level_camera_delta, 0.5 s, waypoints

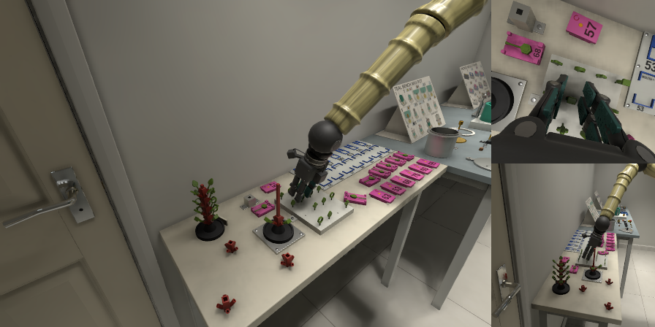R 151 451 643, -19 94 28, 82 -1 58, 30. Camera 506, -3 46 89, 100 7 0

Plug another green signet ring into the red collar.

R500501500500500500470
